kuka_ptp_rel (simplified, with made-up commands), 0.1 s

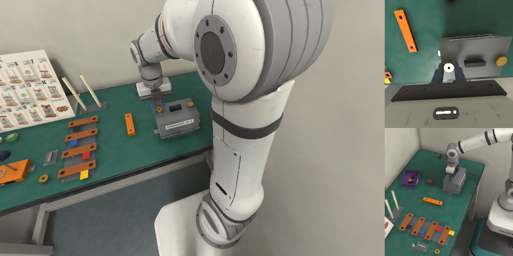R joints -13 4 113 0 62 -167, 465 96 133, 1 0 -100, 1 -100 0, 24. Torso joints 348. Camera -4 124 555, 60 -22 -77, -34 -94 0

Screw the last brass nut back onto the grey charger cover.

PTP_REL {A1 0.00, A2 0.22, A3 0.35, A4 -0.01, A5 -0.57, A6 0.00}
GRIP(0.3)
